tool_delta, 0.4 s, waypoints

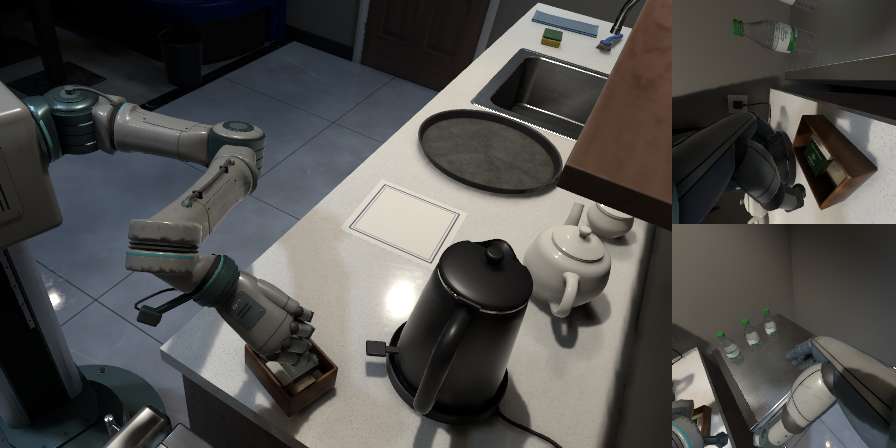R -295 376 309, 64 75 18, 2 22 -98, 93, tips 15 -10 122, 21 103 119, 4 105 123, -13 105 119, -28 101 98. L 5 588 432, 49 75 44, -66 -1 75, 35, tips 15 -10 122, 15 -85 123, 6 -36 87, -9 -32 78, -18 -32 70. Camera 673, 7 65 75, 99 -11 0

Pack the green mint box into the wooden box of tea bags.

R500500500 L464553452500500500506t500505500i500496499m500500500r500501499l500500500
